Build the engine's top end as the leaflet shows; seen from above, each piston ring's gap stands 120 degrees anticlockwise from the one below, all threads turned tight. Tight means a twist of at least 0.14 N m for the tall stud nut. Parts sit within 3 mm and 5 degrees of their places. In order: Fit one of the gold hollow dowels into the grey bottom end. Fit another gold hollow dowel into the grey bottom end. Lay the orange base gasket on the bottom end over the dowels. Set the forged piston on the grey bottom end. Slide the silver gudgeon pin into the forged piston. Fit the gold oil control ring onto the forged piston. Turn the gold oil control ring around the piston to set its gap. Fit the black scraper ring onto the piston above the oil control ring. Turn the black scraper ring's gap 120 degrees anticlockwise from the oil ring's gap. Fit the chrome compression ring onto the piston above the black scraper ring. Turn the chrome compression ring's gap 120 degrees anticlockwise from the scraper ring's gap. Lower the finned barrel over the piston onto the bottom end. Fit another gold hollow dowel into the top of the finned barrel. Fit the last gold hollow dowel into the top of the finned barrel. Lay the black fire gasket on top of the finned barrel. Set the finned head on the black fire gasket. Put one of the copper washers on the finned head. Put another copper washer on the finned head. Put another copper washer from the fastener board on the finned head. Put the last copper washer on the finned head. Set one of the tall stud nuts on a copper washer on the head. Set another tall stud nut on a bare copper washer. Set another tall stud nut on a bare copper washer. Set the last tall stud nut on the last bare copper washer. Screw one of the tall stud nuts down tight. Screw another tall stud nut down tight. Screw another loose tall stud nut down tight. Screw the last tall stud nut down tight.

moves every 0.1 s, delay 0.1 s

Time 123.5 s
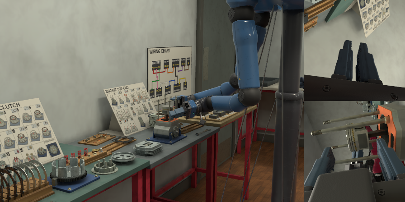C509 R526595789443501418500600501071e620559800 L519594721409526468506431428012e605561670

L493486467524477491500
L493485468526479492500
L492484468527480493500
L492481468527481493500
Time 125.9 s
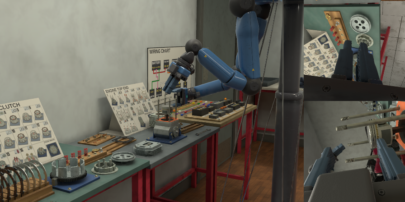C509 R526583789444501417500600501071e620547800 L513558680448585495556529423012e611550690

hold
hold
hold
R502495500504496501500
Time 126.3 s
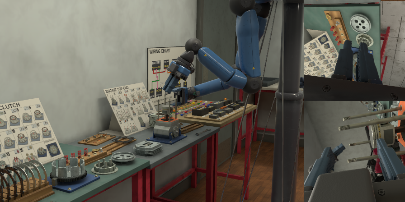C509 R526582789443501418500600501071e620546800 L513558680448585495556529423012e611549690

R503490500510492502500
R503485500516487504500
R504481499520483505500
R504480498523480505500
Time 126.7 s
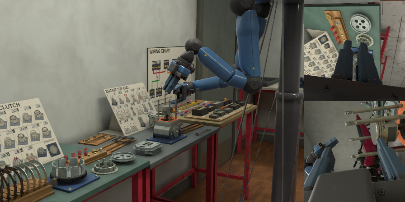C509 R527579789453511412495599515071e618546801 L513557680448585495556529423012e611550690

R504480496524479505500
R504482494524479506500
R503484492525479507500
R501486490526481509500
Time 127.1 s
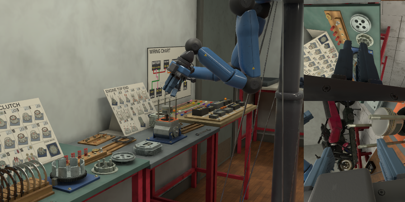C509 R528571788476537410480589542071e612543802 L513557680448585495556529423012e611550690

R500489489526484510500
R497492488526486512500
R495494488527487514500
R494498487527487514500
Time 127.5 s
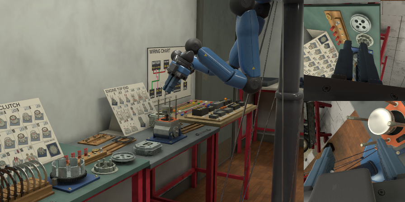C509 R528565783491571431451557566071e607542798 L513557680448585495556529423012e611550690

R493501487527486512500
R490506487527484508500
R489511489527483504500
R488515492524484499500
